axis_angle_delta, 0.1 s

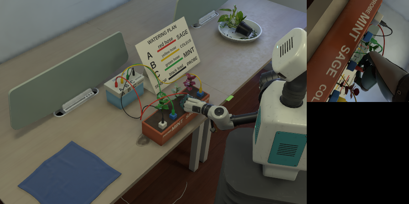R 358 -440 130, 38 -91 -16, 92 38 1, 0, tips 15 36 104, 18 58 109, 7 45 63, -10 43 56, -22 42 51. Base. Camera 248 863 1296, 16 -72 -68, -98 -21 0

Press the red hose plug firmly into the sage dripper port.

position: -0.1 0.1 0.1; rotation: -0.25 0.92 -0.31 0.8; gripper: 0.0; thumb: 0.5 1.3 -0.7; index: 0.5 -2.1 -1.4; middle: 0.0 0.0 0.0; ring: 0.0 0.0 0.0; little: 0.0 0.0 0.0
base: 0.0 0.0 0.0
